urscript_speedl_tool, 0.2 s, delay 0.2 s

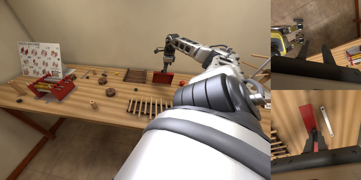R 219 346 599, 0 100 0, 18 0 98, 11. L -385 56 -59, 0 100 0, -67 0 74, 37. Base. Head -52 42. Camera 1322, 0 67 74, 100 0 0

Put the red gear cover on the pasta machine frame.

speedl(in_tool([-0.002, 0.001, -0.077, 0.00, 0.00, 0.00]), a=5) # right
rq_move(255) # right
speedl(in_tool([0.000, 0.000, 0.000, 0.00, 0.00, 0.00]), a=5) # left
rq_move(170) # left
set_base([0.000, 0.000, 0.00])
set_head([0.00, 0.00])
